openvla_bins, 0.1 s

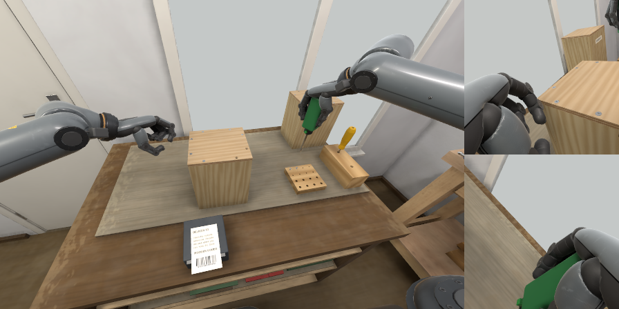R 248 -113 541, -1 73 69, -42 -63 66, 35, tips 5 20 122, 25 68 124, 6 74 124, -15 76 121. L -191 -26 500, 46 62 63, -41 78 -47, 8, tips 17 -30 107, 25 -64 109, 6 -44 75, -13 -40 66. Base. Head -8 43. Camera 574, 0 -73 -68

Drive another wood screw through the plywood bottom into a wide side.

131 138 139 128 128 128 52 128 128 128 128 128 128 128 128 128 128 128 128 128 128 128 128 128 128 21 128 128 128 128 128 128 128 128 128 128 128 128 128 128 128 128 128
